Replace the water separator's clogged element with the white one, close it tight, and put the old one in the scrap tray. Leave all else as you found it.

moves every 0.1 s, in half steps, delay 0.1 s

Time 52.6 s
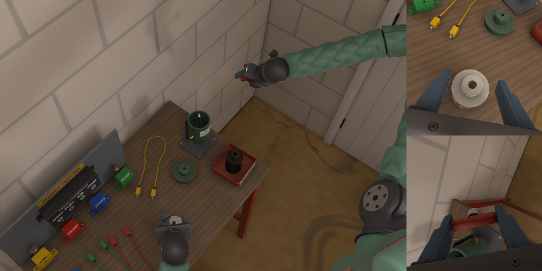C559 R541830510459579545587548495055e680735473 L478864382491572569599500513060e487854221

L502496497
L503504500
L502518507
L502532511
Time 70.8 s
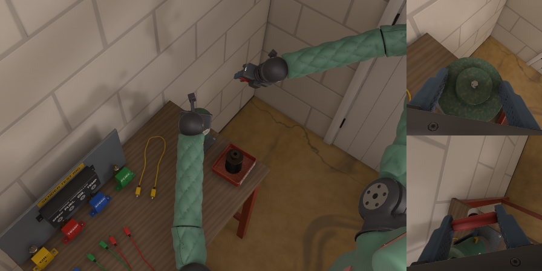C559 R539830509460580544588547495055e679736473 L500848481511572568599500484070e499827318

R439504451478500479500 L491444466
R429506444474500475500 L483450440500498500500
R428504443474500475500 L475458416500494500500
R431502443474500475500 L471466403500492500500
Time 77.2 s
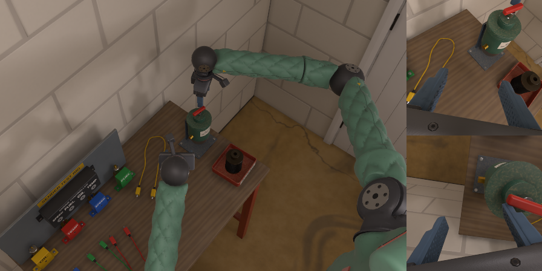C559 R505842495500600500472500404074e632799484 L483830429500573569600500500070e476831271

R479498432498494499500
R440498457498494499500
R428498496500494500500
R445498536500494500500
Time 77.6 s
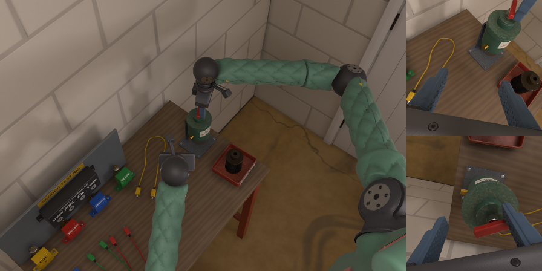C559 R503842484500600500477500403074e628802484 L483830429500572569600500500070e476831271

R480496563500496500500
R524494561502496501500
R559494542502496501500
R570494497502494501500
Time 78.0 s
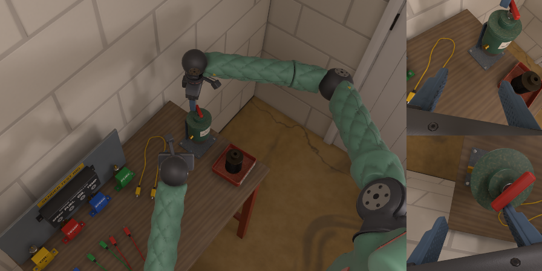C559 R497843494501600500481500402075e623804483 L482830429500572569600500500070e476831272

R560494457500494500500
R521496433500494500500
R476498432500494500500
R440498460500494500500
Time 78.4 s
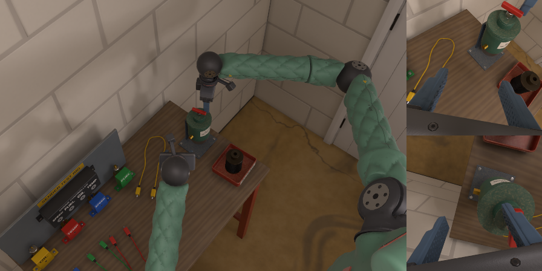C559 R507843489500600500485500401073e634798485 L483830429500572569600500500070e476831271

R427498497500494500500
R446498539498496499500
R479496564500496500500
R528494559502494501500
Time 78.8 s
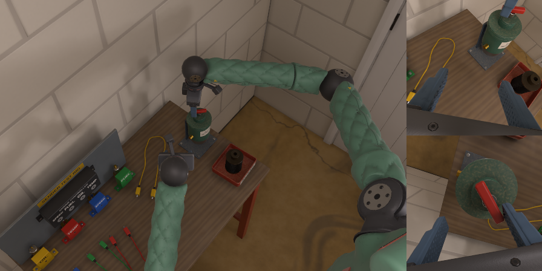C559 R495843488501600500489500401074e620806483 L482830429500572569600500500070e476831272

R562494537502494501500
R571494496502496501500
R557496458500496500500
R516496432500494500500
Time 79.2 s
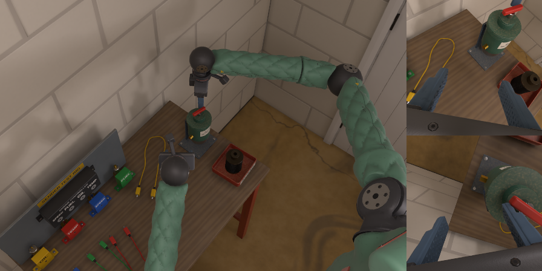C559 R503843495500600500492500400074e630799484 L483830429500573569600500500070e476831272

R473498432500494500500
R438498459498494499500
R428498499498494499500
R447498540500494500500
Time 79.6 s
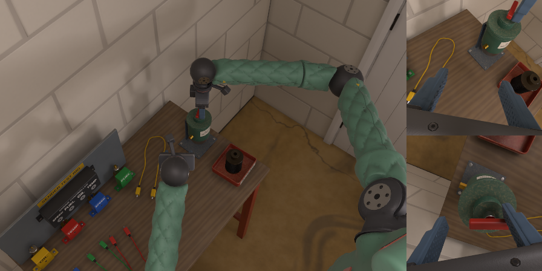C559 R500843484500600500497500400074e626803484 L483830429500572569600500500070e476831271

R482496564502494501500
R530494560502496501500
R562494537502496501500
R569494492502494501500
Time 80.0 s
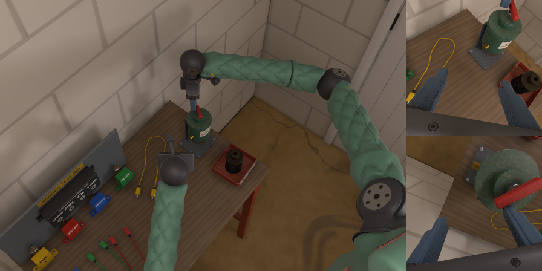C559 R495843495501600500501500400074e622804483 L482830429500572569600500500070e476831272

R555496454500494500500
R515496431500494500500
R471496433500494500500
R437498460
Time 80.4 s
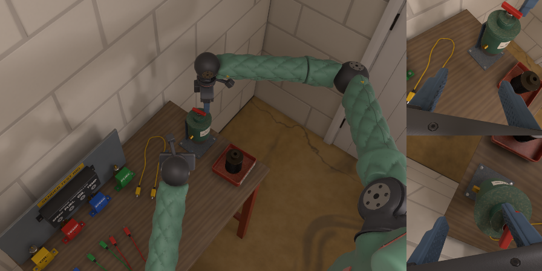C559 R505843489500600500505500400073e631798485 L483830429500572569600500500070e476831271

R427498500498496499500
R447498540500494500500
R483496565502494501500e465514494
R530494560500496503500e512498501
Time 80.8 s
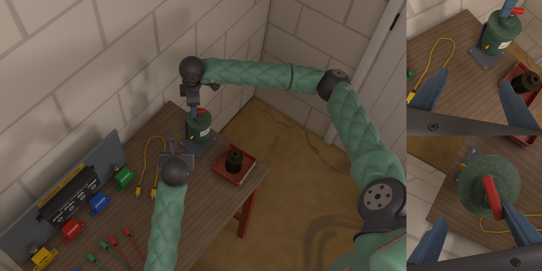C559 R493844488501600500509500400075e618806482 L482830429500572569600500500070e476831272

R563496533500496503500
R569496492502494501500
R552494454501494498500
R516496439501494498500
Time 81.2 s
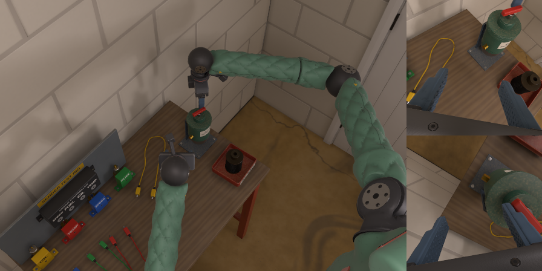C559 R502844495499600500513500401074e628800484 L483830429500573569600500500070e476831272

R487498445500496500500
R475498464
R476496479498498499500
R483496490
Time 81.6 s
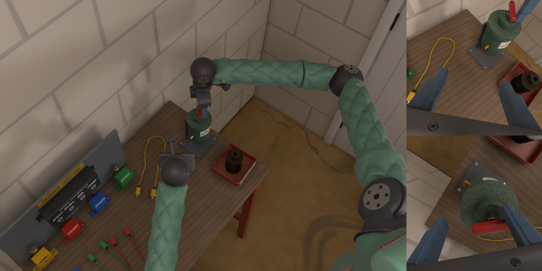C559 R502844485500600501516500401074e628802484 L482830429500572569600500500070e476831271

R491496496
hold
hold
hold
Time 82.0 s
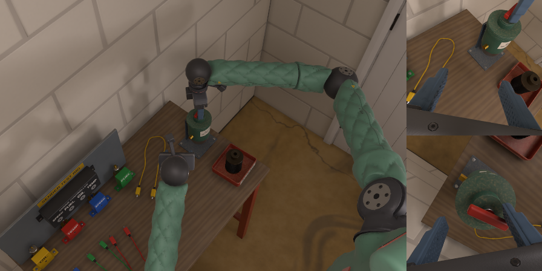C559 R499844484501600500516500401074e625803483 L483830429500572569600500500070e476831272

R500496497
hold
hold
hold
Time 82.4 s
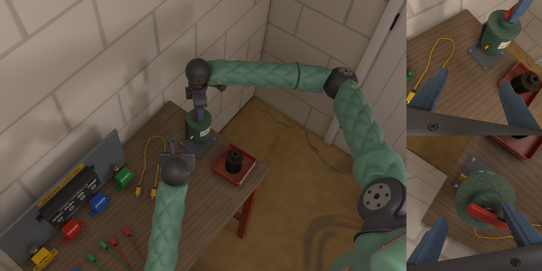C559 R499844484501600500516500401074e625803483 L483830429500572569600500500070e476831272

R503498490502500501484
R504498481502500501468
R505498476500502500500
R507500478
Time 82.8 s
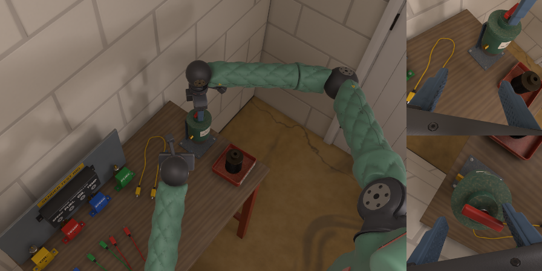C559 R499844482500600500516500401074e625803483 L482830429500572569600500500070e476831271

R505500486
hold
hold
R501496496500500500470
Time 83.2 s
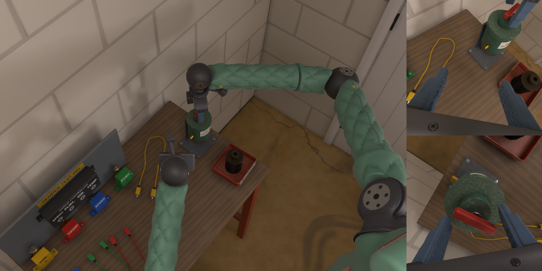C559 R500845480500600500516500401053e625804483 L483830429500572569600500500070e476831272

hold
hold
hold
R502496497500514500500
R502496497500540500500
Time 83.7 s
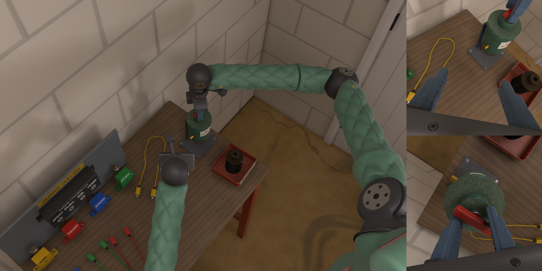C559 R499845480500600500516500401034e625804483 L482830429500572569600500500070e476831272

R502496497500566500500
R502496497502588501500
R502496497502598501500
R502496497500602500500
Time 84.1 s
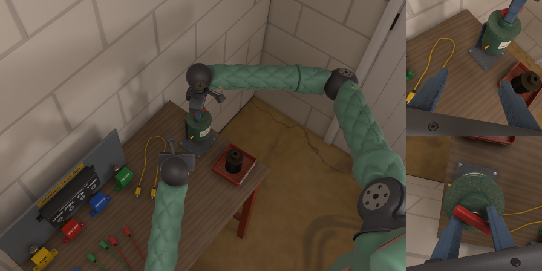C559 R499845480500600500470500404034e625805483 L482830429500572569600500500070e476831272

R502496497500598500500
R501496498500588500500
R501496498500580500500
R501496498500572500500e484528491
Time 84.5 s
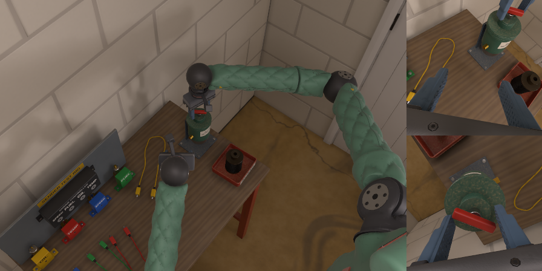C559 R499844479500600500414500448056e625808482 L483830429500572569600500500070e476831272

R503496500500562500500
R503496500502554501500
R503496500502548501500
R501496498500546500500
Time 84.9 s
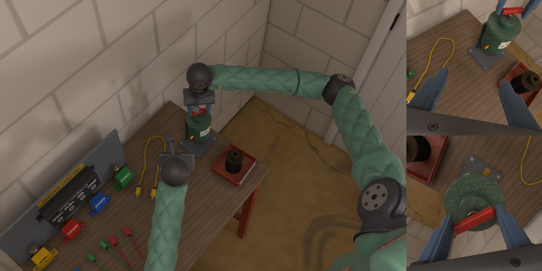C559 R499844479500600500400500494056e625810481 L482830429500572569600500500070e476831272

R502496497500546500500
R502496497500546500500
R504496498500546500500
R504496498500546500500
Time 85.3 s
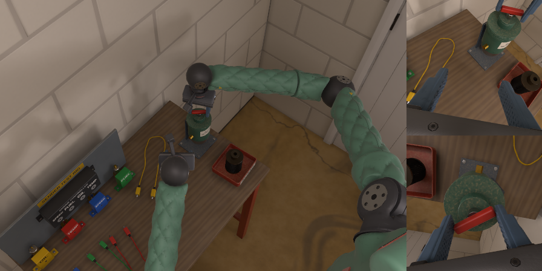C559 R499844479500600500404500528056e624812481 L483830429500572569600500500070e476831272

R504496498500546500500e485510496
R504496498500546500500e489494502
R504496498501546498500
R502496497501548498500
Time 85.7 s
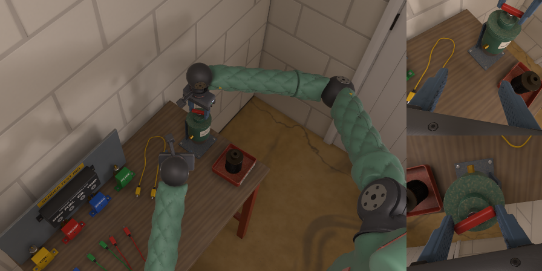C559 R499844480500600500419500559056e624812481 L482830429500572569600500500070e476831272

R501496496500546500500
R501496498500546500500
R496498499502534501500
R498498499502516501500
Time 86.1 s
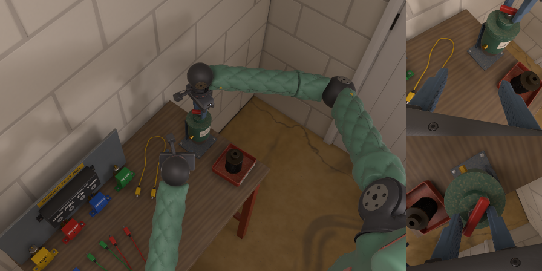C559 R500844480501600500445501583034e624813480 L483830429500572569600500500070e476831272

hold
hold
R505494496500484500500
R502496497500472500540 L502496497
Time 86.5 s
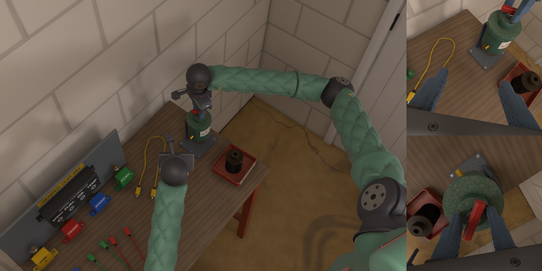C559 R499845480500600500451500587034e624813480 L482830429500572569600500500070e476831272

R500496497500480500500
R500496497500492500500
hold
hold
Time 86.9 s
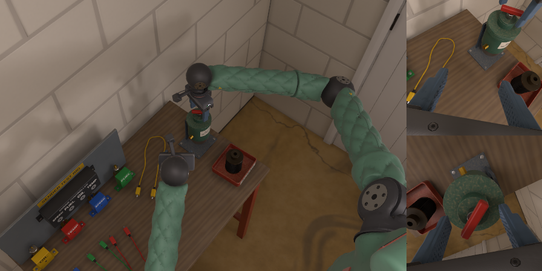C559 R499845480500600500439500580074e624812480 L482830429500572569600500500070e476831272

hold
R504496498500496500500
R502496497500470500500
R502496497502442501500
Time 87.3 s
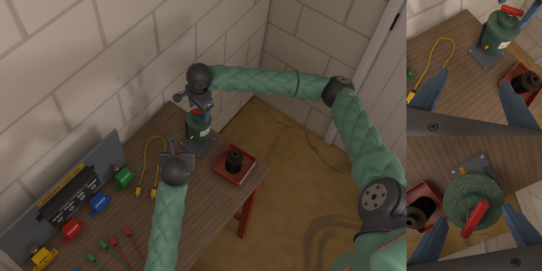C559 R499845480500600500436500577074e624812481 L482830429500572569600500500070e476831272

R502496497502420501500
R502496497500406500500
R500496497500402500500
R501496498500398500500
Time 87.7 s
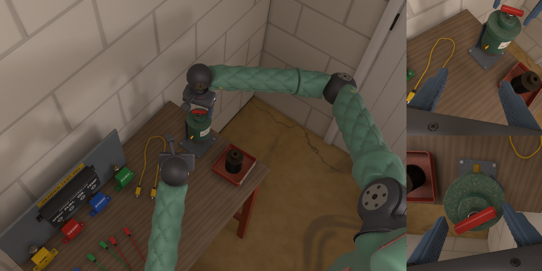C559 R499845480500600500403500525074e625809482 L482830429500572569600500500070e476831272

R502496497500398500500
R501494498500402500500
R502496497500402500500
R502496497500400500500
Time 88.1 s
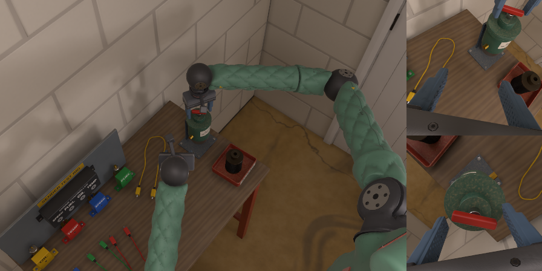C559 R499845480500600500412500452074e625805483 L482830429500572569600500500070e476831272

R502496497502398501500
R501496498502400501500
R501496498500400500500
R501496496500402500500
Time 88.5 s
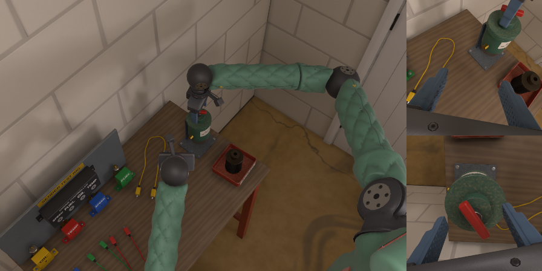C559 R499845480499600501470500405074e626803484 L482830429500572569600500500070e476831272

R501496496500400500500
R502496497500402500500
R502496497500416500500
R502496497500436500500
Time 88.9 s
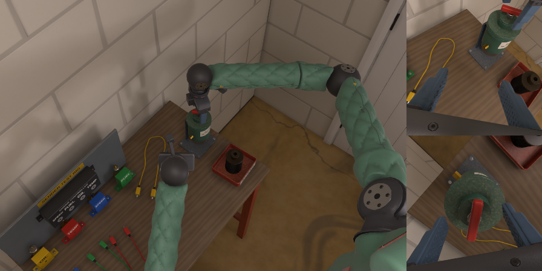C559 R499845480499600500541500409074e626801484 L482830429500572569600500500070e476831272

R501496498500464500500
hold
hold
R502494497500500500460
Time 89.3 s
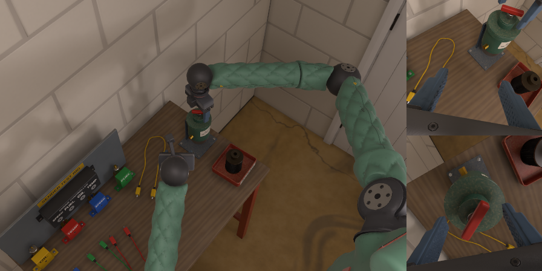C559 R499845480500600500561500421074e626800484 L482830429500572569600500500070e476831272

hold
hold
hold
hold
hold
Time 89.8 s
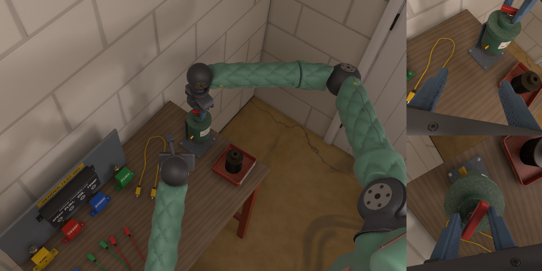C559 R499845480500600500561500421034e626800484 L482830429500572569600500500070e476831272

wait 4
R500498497
hold
hold
hold
R502496497500520500500
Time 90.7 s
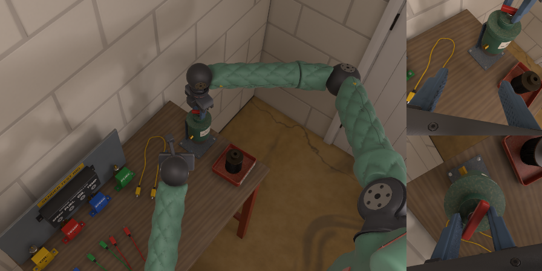C559 R499845480500600500561500421034e626800484 L482830429500572569600500500070e476831272

R502496497500540500500
R501496498500546500500
R501496498502546501500
R502496497502546501500
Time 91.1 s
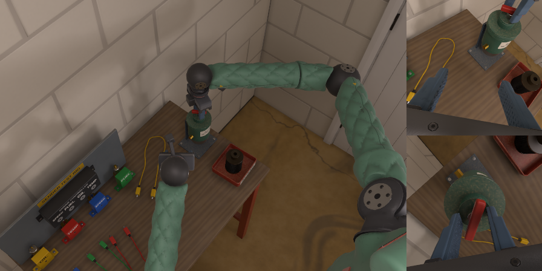C559 R499845480500600500541500409034e626801484 L482830429500572569600500500070e476831272

R502496497500546500500
R502496497500546500500
R502496497500546500500
R502496497500544500500
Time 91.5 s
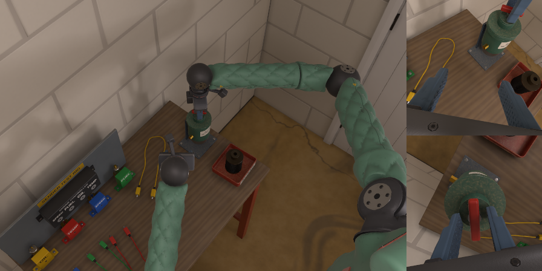C559 R499845480499600500507500400034e626801484 L482830429500572569600500500070e476831272

R502496497500546500500
R500496497500546500500
R500496497500546500500
R502496497500546500500
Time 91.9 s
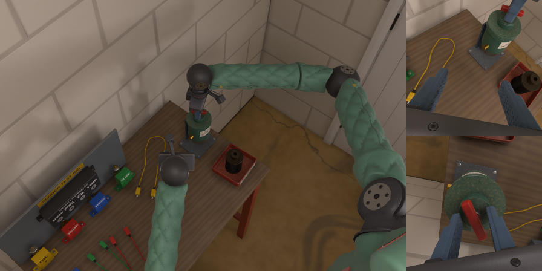C559 R499845480500600500472500404034e626802484 L482830429500572569600500500070e476831272

R502496497502546501500
R502496497502546501500
R502496497500546500500
R501496498500546500500
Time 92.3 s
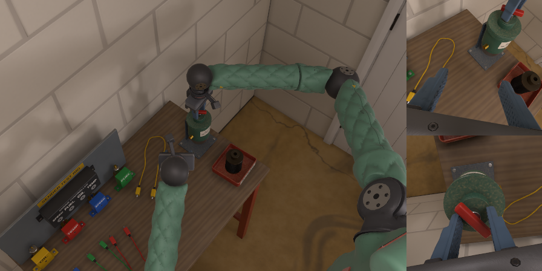C559 R499845480499600501441500419034e626803483 L482830429500572569600500500070e476831272

R501496498500544500500
R501496498500544500500e485522494
R501496498500542500500
R502496497500526500500
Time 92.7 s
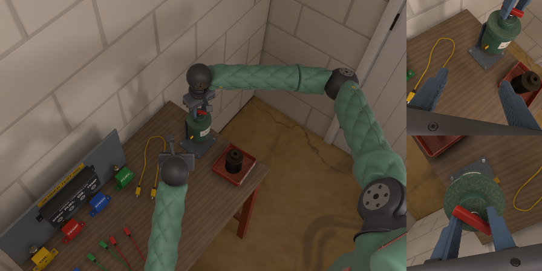C559 R499845480500600500417500444035e625805483 L482830429500572569600500500070e476831272

hold
hold
R502496497502522501500
R502496497500540500500
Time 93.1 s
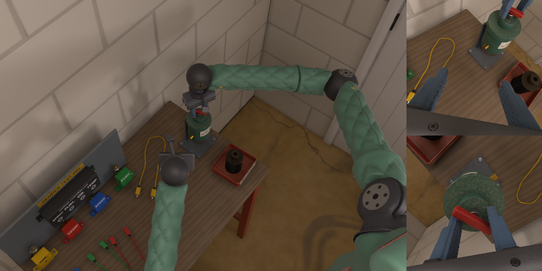C559 R499845480500600500412500453036e625805483 L482830429500572569600500500070e476831272

R502496497500548500500
R501496498500548500497
R501496498500550500500
R501496498500552500500
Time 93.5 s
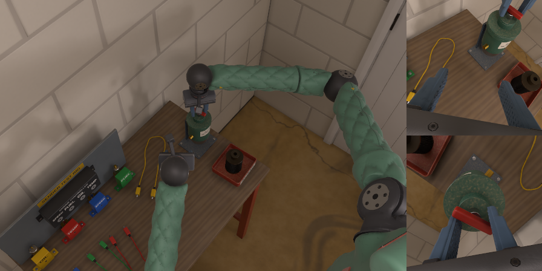C559 R499845480500600500402500481037e625807482 L482830429500572569600500500070e476831272

R501496498500554500500
R502496497500552500500
R502496497502542501500
R502496497502532501504
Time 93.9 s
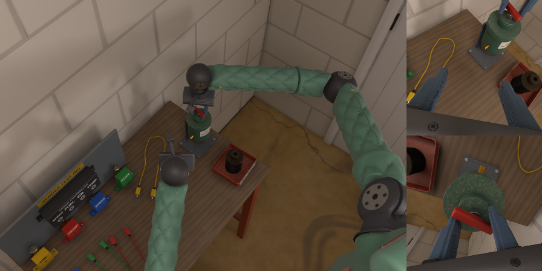C559 R499845480500600500401500513038e625808482 L482830429500572569600500500070e476831272

R501496498500528500500
R501496498500528500500
R502496497500496500500
hold
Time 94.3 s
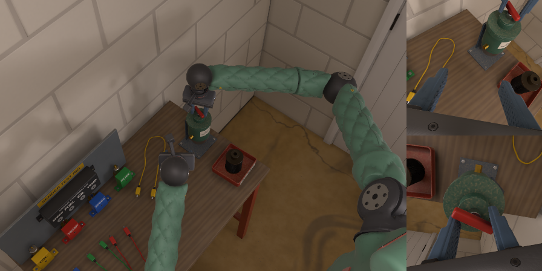C559 R499845480500600500404500527039e625808482 L483830429500572569600500500070e476831272

hold
hold
hold
R502496497500502500523
hold
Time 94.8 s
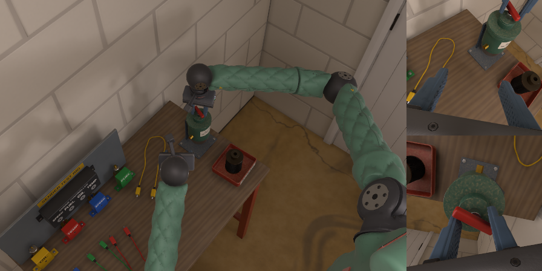C559 R499845480500600500402500521036e625808482 L482830429500572569600500500070e476831272

hold
hold
R501492498
R501476498
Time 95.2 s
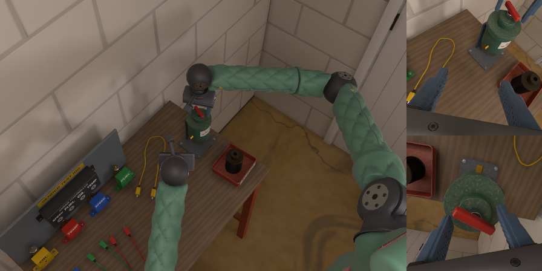C559 R499845479500600500402500522060e625808482 L482830429500572569600500500070e476831272

R504458498
R516448505502500501500
R529448514505498504510
R539458524514492508500
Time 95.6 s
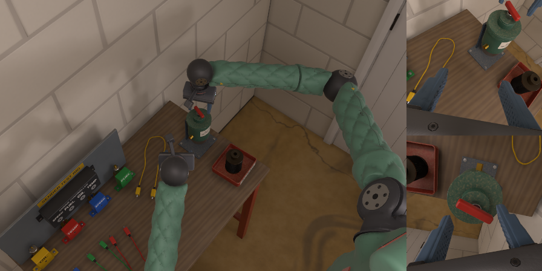C559 R501838480500600501403500522060e626805483 L482830429500572569600500500070e476831272

R544470531523484512519
R548480533526480515500
R548484533526480515509
R546486532526480515500
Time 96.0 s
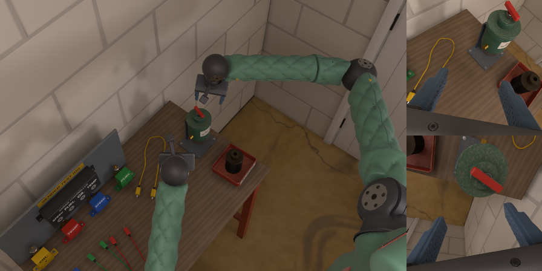C559 R510832487491598515401489511079e641792485 L483830429500572569600500500070e476831272

R545484534528480516509
R546484532527480518500
R544484531525480516509
R546484532528480516500
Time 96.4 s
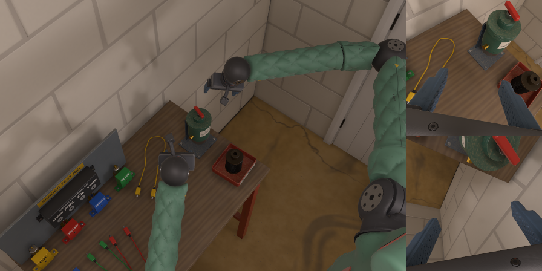C559 R519830494476592532403477493097e658767484 L482830429500572569600500500070e476831271

R544484528526482515504
R539484524520484513500
R530488517516488509500
R515494506508494506500
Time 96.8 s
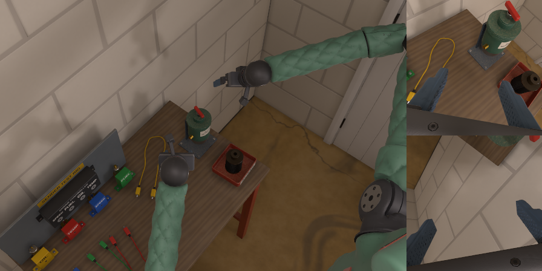C559 R528827501461581544408470475110e669739478 L482830429500572569600500500070e476831271

hold
hold
hold
hold
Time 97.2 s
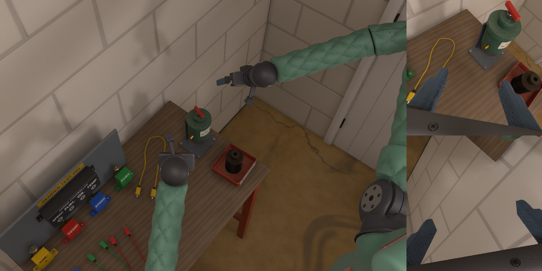C559 R530827503458579545410468471110e671736476 L482830429500573569600500500070e476831272

hold
hold
hold
hold
